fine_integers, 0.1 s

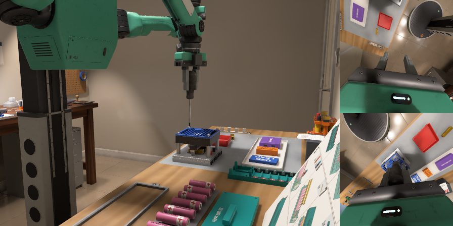R 485 119 243, -1 -1 -100, 49 87 -1, 29. L 404 337 441, 0 -1 -100, -96 -28 0, 45. Base. Camera 877 -852 309, -43 89 -15, 90 44 -1
48534,11896,24269,-7961,-30350,185,2878,40419,33724,44125,25023,-18868,78,4526,0,0,0

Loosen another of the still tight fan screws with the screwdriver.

48594,11843,23977,30,-31285,3,0,40455,33695,44129,25020,-18866,75,4526,4,-5,-2
